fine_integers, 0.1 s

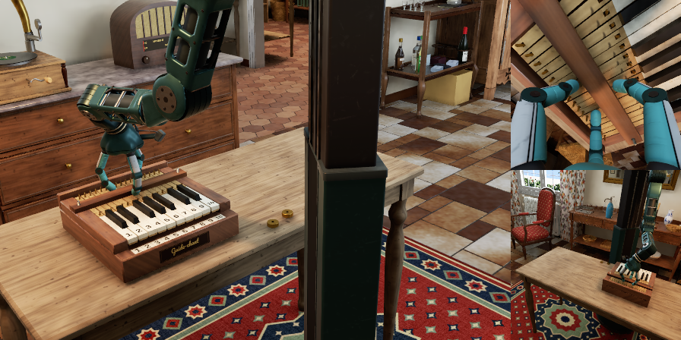R 342 -304 103, -1 -1 -100, 43 90 -1, 58, tips 0 -38 153, 32 19 153, -32 19 152. Base. Camera 93 971 680, -5 -92 -40, -100 6 -3
34151,-30401,10289,-6928,-30607,173,5840,0,-3750,15264,3246,1874,15292,-3249,1876,15238,0,0,0

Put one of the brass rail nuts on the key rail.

34139,-30397,11307,-6928,-30605,167,5875,0,-3724,15288,3271,1857,15287,-3296,1857,15244,1,0,-2
